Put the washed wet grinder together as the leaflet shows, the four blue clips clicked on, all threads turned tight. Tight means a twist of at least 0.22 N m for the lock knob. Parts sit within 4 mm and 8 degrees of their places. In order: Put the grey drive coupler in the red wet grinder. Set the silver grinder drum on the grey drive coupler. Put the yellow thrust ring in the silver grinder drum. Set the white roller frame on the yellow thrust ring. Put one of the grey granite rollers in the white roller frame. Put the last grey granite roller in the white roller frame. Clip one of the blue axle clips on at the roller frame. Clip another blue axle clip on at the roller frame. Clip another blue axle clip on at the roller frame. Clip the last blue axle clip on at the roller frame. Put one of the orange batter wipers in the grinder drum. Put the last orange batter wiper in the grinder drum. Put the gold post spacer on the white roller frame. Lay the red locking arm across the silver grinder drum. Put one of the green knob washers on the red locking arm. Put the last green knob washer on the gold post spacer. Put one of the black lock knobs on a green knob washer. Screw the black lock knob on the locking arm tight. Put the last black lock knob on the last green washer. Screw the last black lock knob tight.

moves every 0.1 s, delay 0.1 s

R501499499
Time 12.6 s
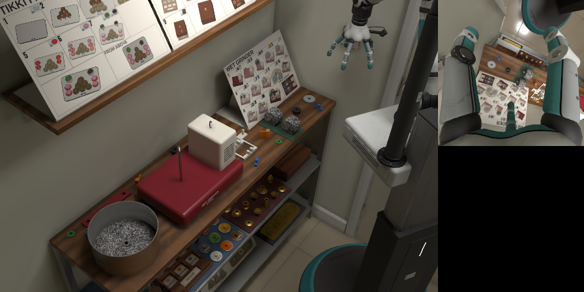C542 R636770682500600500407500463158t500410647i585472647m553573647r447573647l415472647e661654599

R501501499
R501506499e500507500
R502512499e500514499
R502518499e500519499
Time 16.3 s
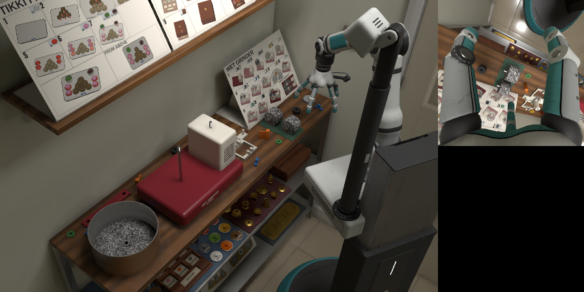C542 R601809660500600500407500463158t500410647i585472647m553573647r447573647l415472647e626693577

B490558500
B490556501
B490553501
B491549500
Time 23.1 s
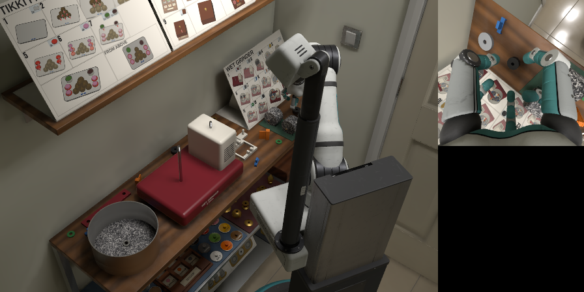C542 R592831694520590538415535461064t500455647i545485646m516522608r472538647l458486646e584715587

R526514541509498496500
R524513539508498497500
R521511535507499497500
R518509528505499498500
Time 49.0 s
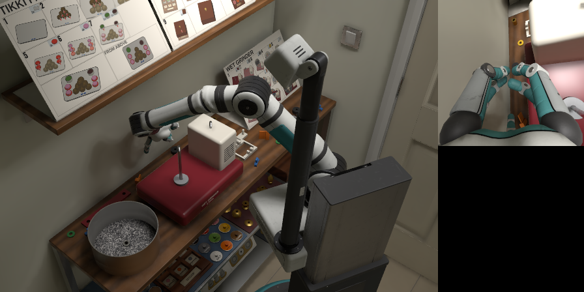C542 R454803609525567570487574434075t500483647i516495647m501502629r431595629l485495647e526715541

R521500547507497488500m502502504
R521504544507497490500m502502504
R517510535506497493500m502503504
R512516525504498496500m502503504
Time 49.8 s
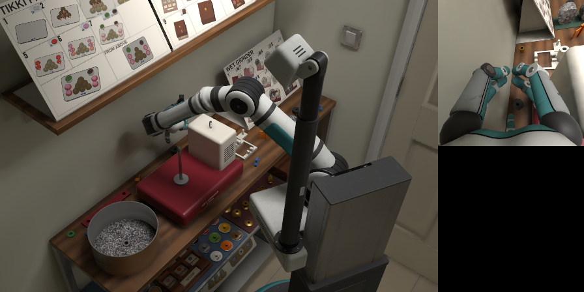C542 R466814638534550580510582444080t500483647i516495647m506508641r431595629l485495647e522724553

R502521499m502503504
R501517500m502503504
R501512500500500500500m502503503
R501508499
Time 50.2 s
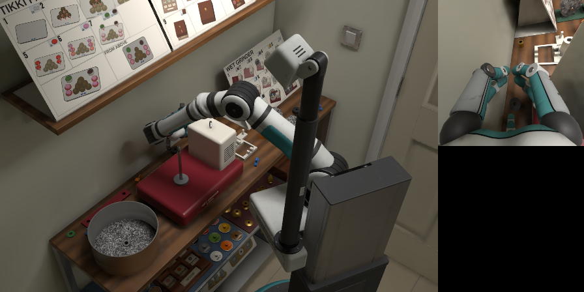C542 R466823638534550580510582444083t500483647i516495647m509512646r431595629l485495647e519729554

hold
hold
hold
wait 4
R501506497502504499500
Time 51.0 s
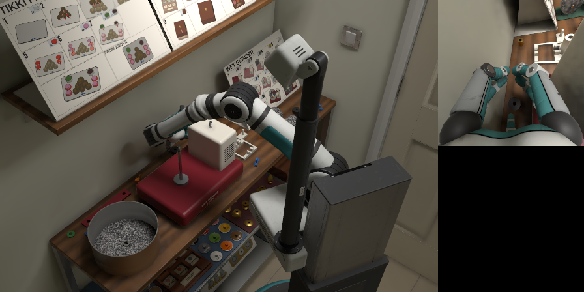C542 R466825638534550580510582444084t500483647i516495647m510513647r431595629l485495647e518730555

R501513494503507499500
R501514495502505499500
R501510498
R502505499501501500500
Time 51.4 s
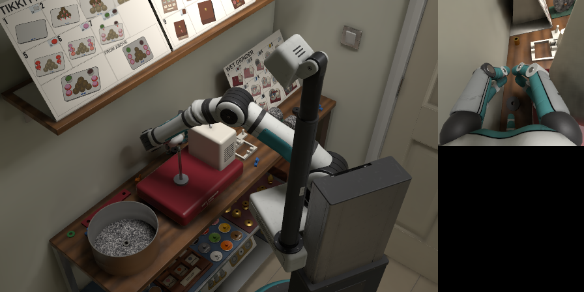C542 R466829636540547579507584446084t500483647i516495647m510513647r431595629l485495647e515736555

hold
R504498503500500498500
R507498507499501496500
R509497510499501496500
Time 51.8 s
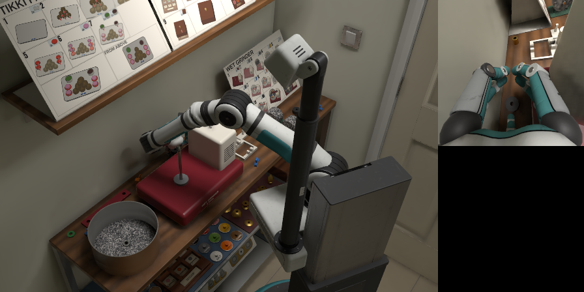C542 R466831636541546579507584447084t500483647i516495647m510513647r431595629l485495647e514738556

R509497510499501496500
R508497508499501496500
R506497506500501496500
R504497504
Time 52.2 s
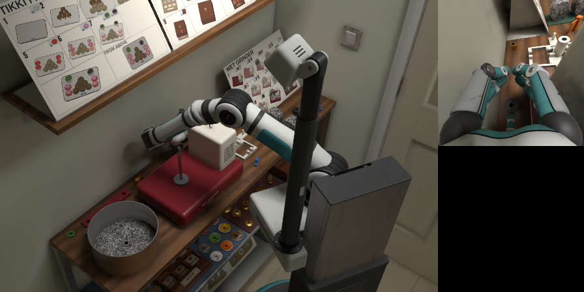C542 R469830641545545577513582445084t500483647i516495647m510513647r431595629l485495647e515739558

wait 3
R501499499
hold
hold
R505499503499501500500
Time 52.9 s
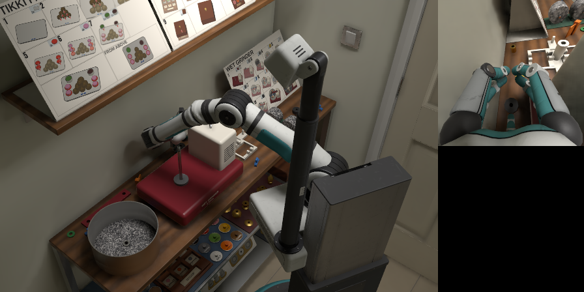C542 R470829642547544577514582445084t500483647i516495647m510513647r431595629l485495647e514740559

R509499506499502501500
R512500508499503501500
R512500508498504501500
R510499507498503501500
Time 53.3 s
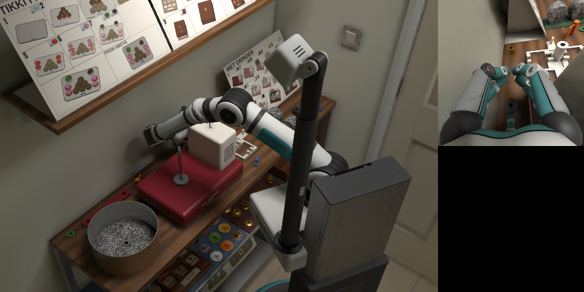C542 R472830644548545576512582444084t500483647i516495647m510513647r431595629l485495647e515739560

R508499505499502501500
R506499502
R503498501500501500500
R501498500
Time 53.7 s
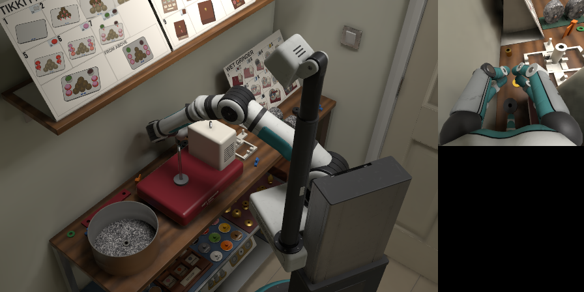C542 R476830647550547572509581442084t500483647i516495647m510513647r431595629l485495647e517739562

R501499499
hold
hold
hold
R500489498
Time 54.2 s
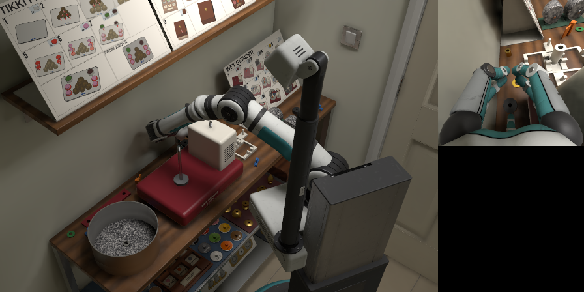C542 R476830647551547572509581441084t500483647i516495647m510513647r431595629l485495647e517739562

R498479497
R498473496
R499472497
R502474502
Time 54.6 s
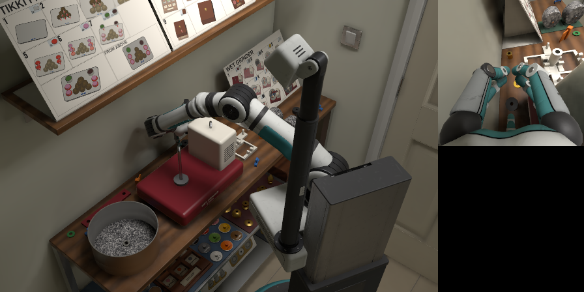C542 R475823646551547572509581441084t500483647i516495647m510513647r431595629l485495647e518735561

R507478507499500501500
R515481516498501501500
R523481523498501502500
R529480526497501502500
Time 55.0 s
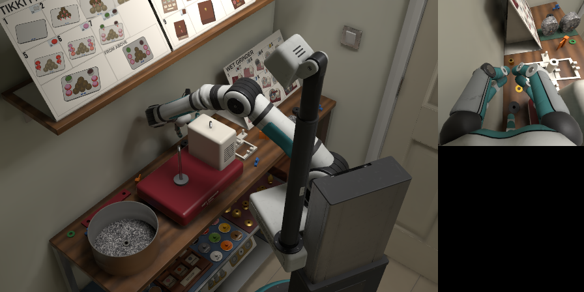C542 R478813649551549571508580440084t500483647i516495647m510513647r431595629l485495647e522730561

R533478526496501503500
R539479522495501503500
R545481517495501503500
R549485509494501503500
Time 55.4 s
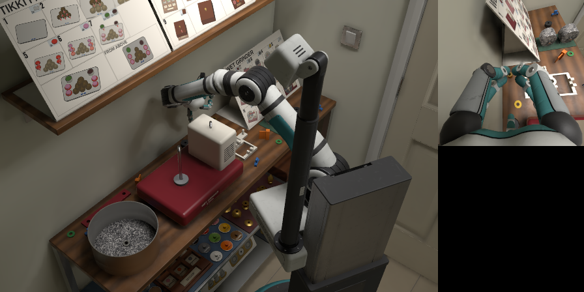C542 R492805660550555567504576435084t500483647i516495647m510513647r431595629l485495647e532721565

R551490502494501504500
R552495497494501504500
R553500494494501504500
R550506492495502503500
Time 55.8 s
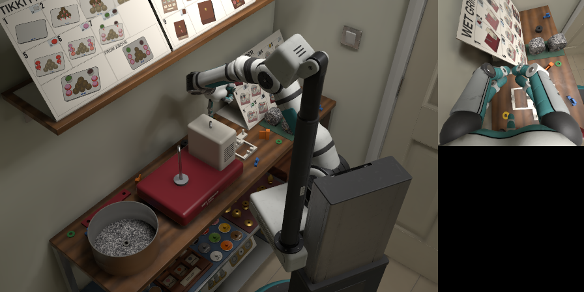C542 R514801662547563562499570429084t500483647i516495647m510513647r431595629l485495647e547709563

R546512491496502502500
R534518492497501502500
R521522495
R510522497499500500500
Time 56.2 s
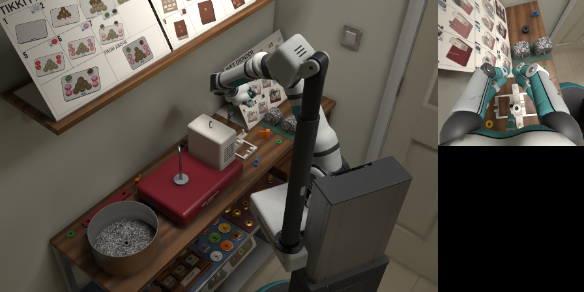C542 R532807659545569557495566425084t500483647i516495647m510513647r431595629l485495647e556703560

R504518499
R502512499
R502507499
R502503499
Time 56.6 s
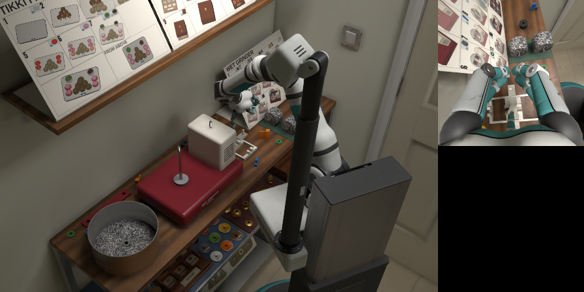C542 R535814658545569556495565424084t500483647i516495647m510513647r431595629l485495647e555705563

hold
R501499500
hold
hold
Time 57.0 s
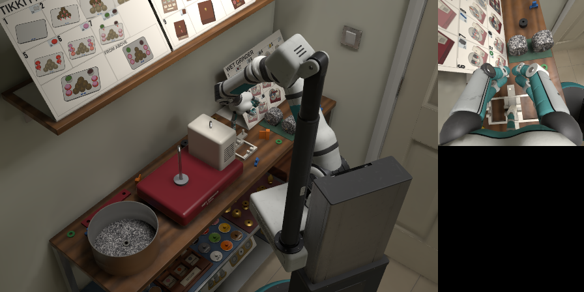C542 R535816658545569556495565424084t500483647i516495647m510513647r431595629l485495647e555705564

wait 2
R502503499
R502507499
R502508499
R501506499
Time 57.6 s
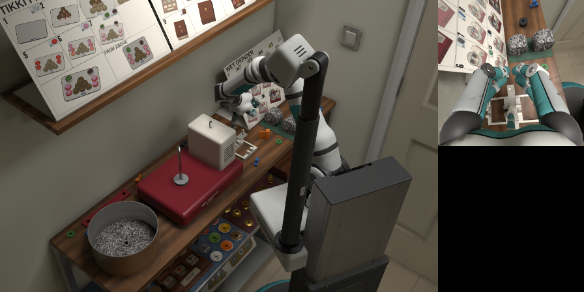C542 R535818658545569556495565424084t500483647i516495647m510513647r431595629l485495647e554706564

hold
hold
hold
R509500495
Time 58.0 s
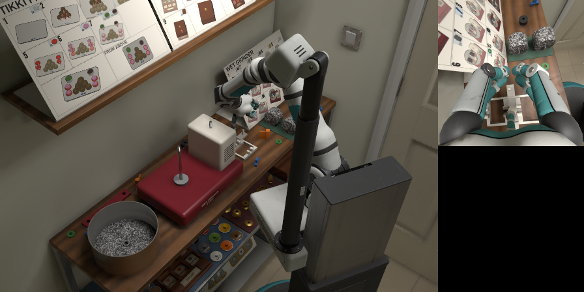C542 R535819658545569556495565424084t500483647i516495647m510513647r431595629l485495647e554706565

R516501491
R518500490
R514500492r501501499
R508500495500501500500r501502499
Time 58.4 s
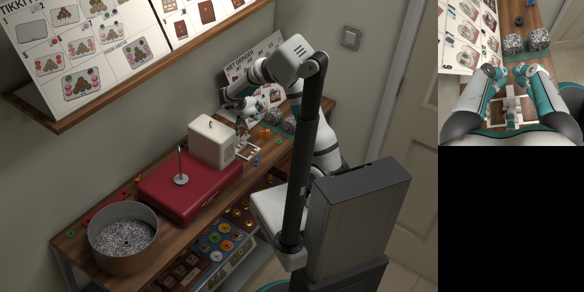C542 R540820655545569556495565424084t500483647i516495647m510513647r431595629l485495647e556704563

hold
Rr498504497
hold
R502499499r497503497
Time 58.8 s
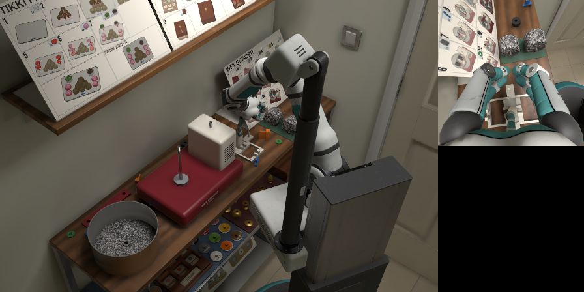C542 R541820654546569556494565424084t500483647i516495647m510513647r432595629l485495647e557704563

Rr498501499
Rr500497501
Rr499499500
R501496500r499499500
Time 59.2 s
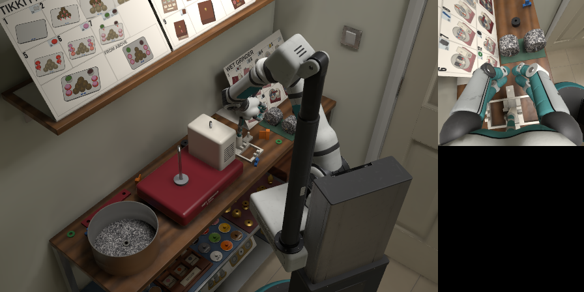C542 R542820654546569556494565424086t500483647i516495647m510513647r429597628l485495647e557704563

R501490500r502497502
R501486499r502498502
R501487499
R502491499r500501499
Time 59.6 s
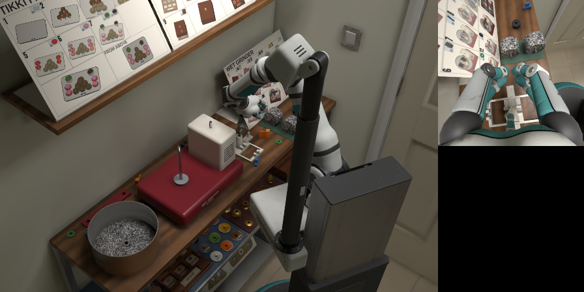C542 R542817654546569556494565424084t500483647i516495647m510513647r430594630l485495647e558702561

hold
Rr500501499
R501499500
R501499500i502500500r500501500
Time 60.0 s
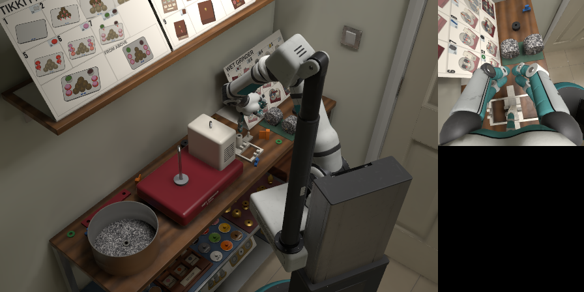C542 R542814654546569556494565424083t500483647i516495647m510513647r432594630l485495647e559702560

Ri507498500r499501499
Ri508498501
Ri515495505
Ri515495505
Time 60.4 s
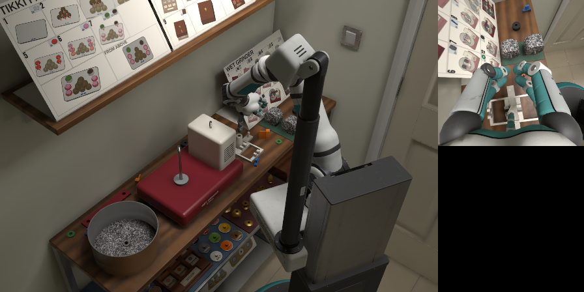C542 R542814654546569556494565424084t500483647i521493647m510513647r431595630l485495647e559702560

Ri515495504
Ri516495503
Ri516495502
Ri516495501
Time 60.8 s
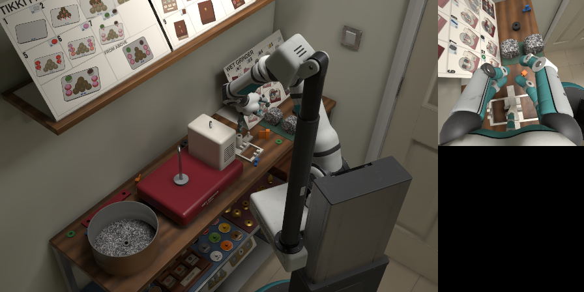C542 R542814654546569556494565424084t500483647i539487652m510513647r431595629l485495647e559702560

Ri516495500
Ri516495499
Ri516495498
Ri516495497
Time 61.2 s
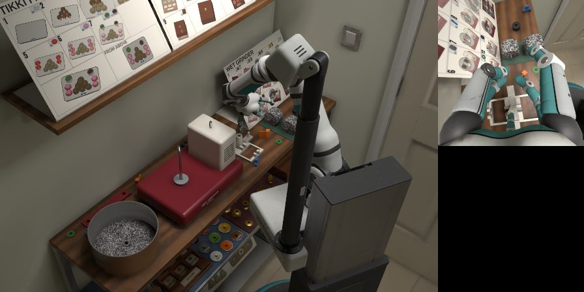C542 R542814654546569556494565424084t500483647i559481653m510513647r431595629l485495647e559702560

Ri516495496
R495498501500499500500i516495495
R484496504500499499500i516495494
R471494508500499498500i515495494
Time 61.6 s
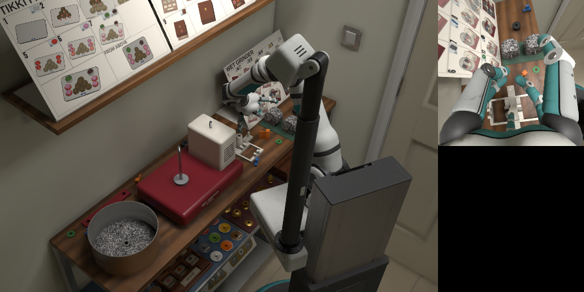C542 R541814654546569556494565424084t500483647i575476650m510513647r431595629l485495647e559702560

R459492511500498497500i515495493
R451492513500497495500i513495492
R449493514501496494500i511496493
R449497514501496495500i510497493
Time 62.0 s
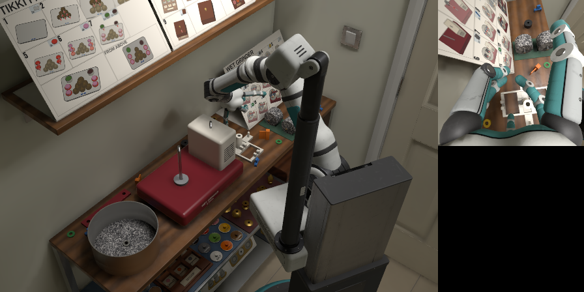C542 R523811659548567557500565424084t500483647i596469641m510513647r431595629l485495647e549708564

R450501513501497496500i510497493
R455509512501497496500
R464519509501497497500
R478525506
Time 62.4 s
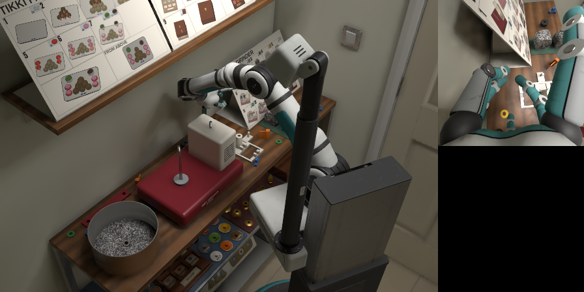C542 R503812665550563560508565424084t500483647i607465634m510513647r431595629l485495647e536721569

R491526502i500500499
R499523500500499500500
R502519499
R502515499
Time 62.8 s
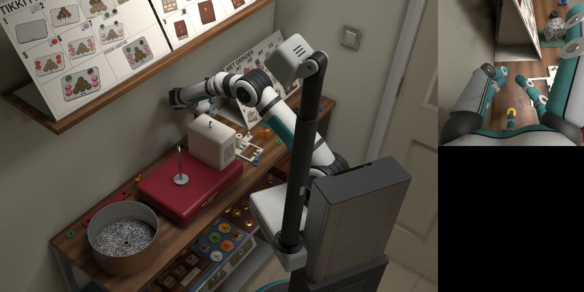C542 R495824667550562561511565425084t500483647i608465632m510513647r431595629l485495647e529731573

R501510500
R501505500
hold
hold
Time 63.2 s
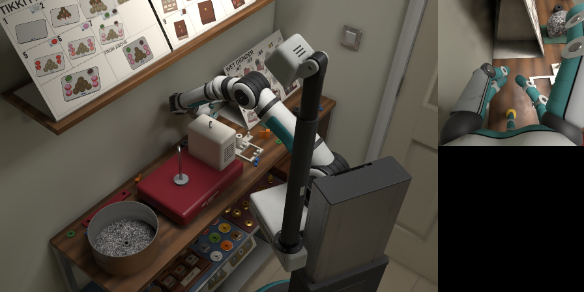C542 R494829667550562561511565425084t500483647i608465632m510513647r431595629l485495647e528733574

hold
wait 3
R502503499
R502507498
R502508499
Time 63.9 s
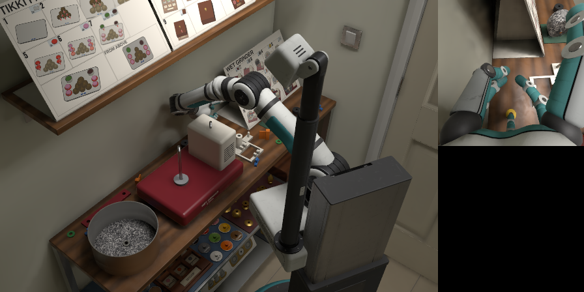C542 R495830667550562561511565425084t500483647i608465632m510513647r431595629l485495647e528734574

R502505499
R502502499
hold
Rr500502499
hold
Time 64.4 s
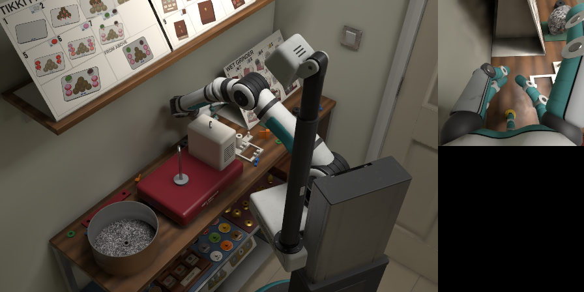C542 R495832667549562561511565425084t500483647i608465632m510513647r431594630l485495647e528735574

R502500501r500503498
R507500505r500503498
R513501510501500499500
R517501512r501499501
R518501512r501496503
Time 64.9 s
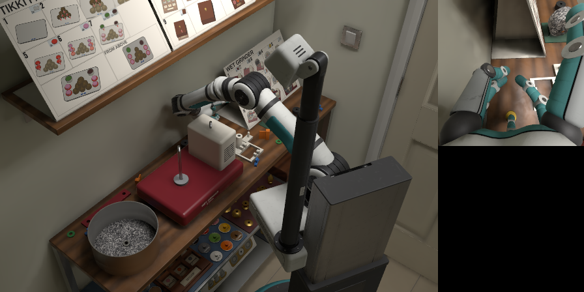C542 R497832669549562561511565425086t500483647i608465632m510513647r431598628l485495647e529734576

R518501513r501495503
R517500513r500495503
R517500513r500496502
R517500512r499499500
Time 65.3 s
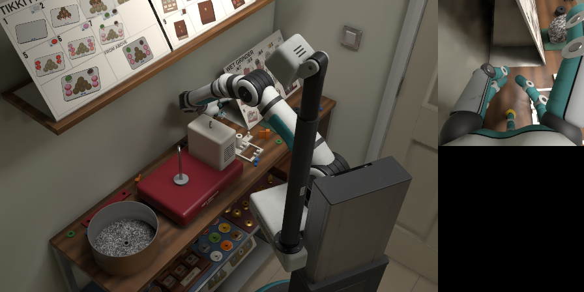C542 R504832675549563560511565424083t500483647i608465632m510513647r432593631l485495647e532734578

R514498510r500503498
R512498508r500506497
R507499504r502507497
Rr501506497
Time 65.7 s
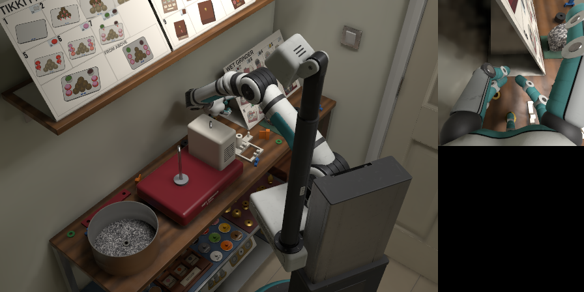C542 R510832680550562561511565425084t500483647i608465632m510513647r431594630l485495647e535734581

hold
Rr500500499
Rr498497501
R502498499r497495501
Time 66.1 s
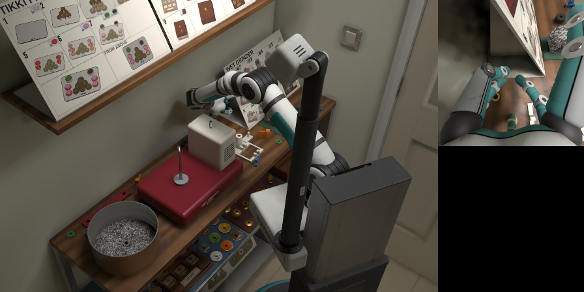C542 R510832680550562561511565425085t500483647i608465632m510513647r433598629l485495647e535733581

R502488500r496492503
R501477500
R501473499r501500500
R501476499r502504499
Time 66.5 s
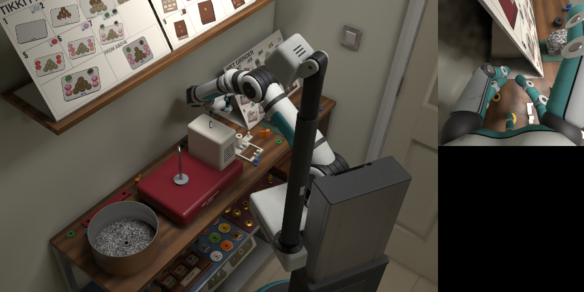C542 R510828680550561561511565425083t500483647i608465632m510513647r429590631l485495647e536731580

R501485499
R501494500r501503499
hold
hold
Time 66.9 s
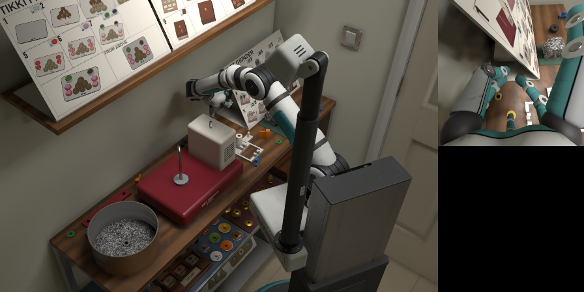C542 R510821680550561561512565425084t500483647i608465632m510513647r430595630l485495647e537728578

Ri494502505
Ri489503508
Ri486504509
Ri486505508
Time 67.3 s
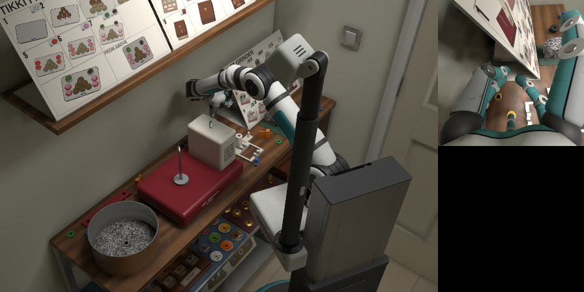C542 R510821680550561561512565425084t500483647i601467637m510513647r431595630l485495647e537728578

Ri485505507
Ri485505507
Ri485505506
Ri484505505
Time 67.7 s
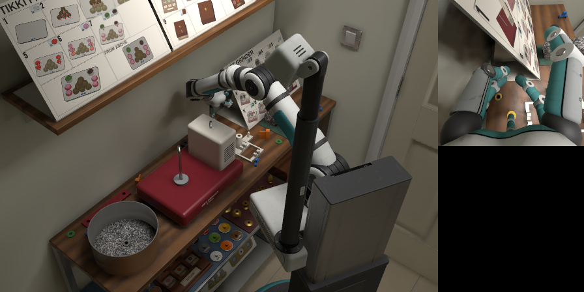C542 R510821680550561561512565425084t500483647i584473646m510513647r431595630l485495647e537728578

Ri484505504
Ri484505503
Ri484505502
Ri484505501
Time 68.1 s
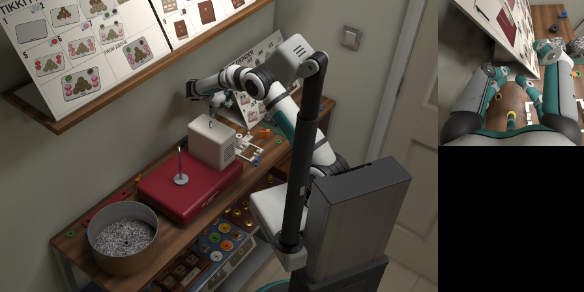C542 R510821680550561561512565425084t500483647i564479651m510513647r431595630l485495647e537728578

R503498498i484505500
R507497492i485505500
R513494485i487504499
R521490473i488504499
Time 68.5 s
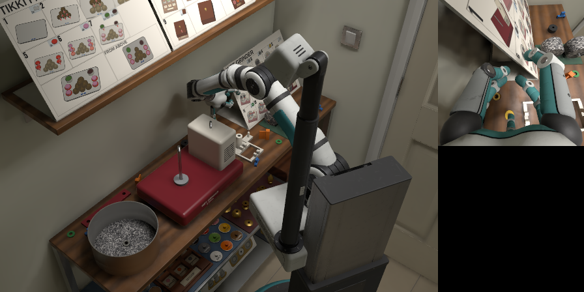C542 R511821679550561561512565425084t500483647i548484652m510513647r431595630l485495647e538726577

R529488463500501501500i488504499
R537485453499502501500i490504499
R541483445499504501500i490503499
R542483441498506501500i489503498
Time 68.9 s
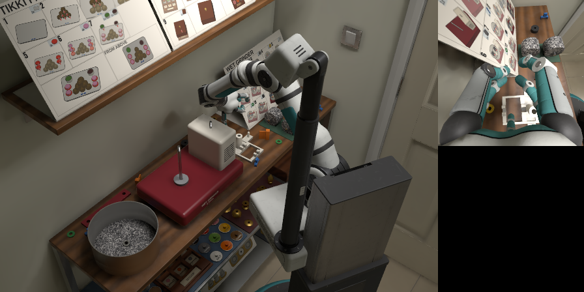C542 R525815660550562560510565425084t500483647i532490650m510513647r431595630l485495647e546712568

R541484440497507501500i489503498
R537486439496509502500i489504498
R531489438496512503500i491503498
R521493438496514503500i494502498
